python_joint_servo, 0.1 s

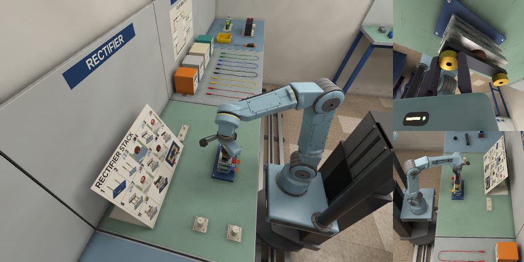R joints 9 6 30 100 -30 90 133, 439 125 1033, 0 0 -100, 68 -74 0, 28. Torso joints 359. Base. Camera 414 634 1684, 18 -66 -73, -97 -24 -3
arm.servo_j([0.151, 0.106, 0.519, 1.737, -0.515, 1.565, 2.317])
arm.gripper.move(0.028)
torso.move(0.359)
base.move(0.000, 0.000, 0.000)

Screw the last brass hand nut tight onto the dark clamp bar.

arm.servo_j([0.121, 0.087, 0.475, 1.755, -0.501, 1.560, 2.738])
arm.gripper.move(0.000)
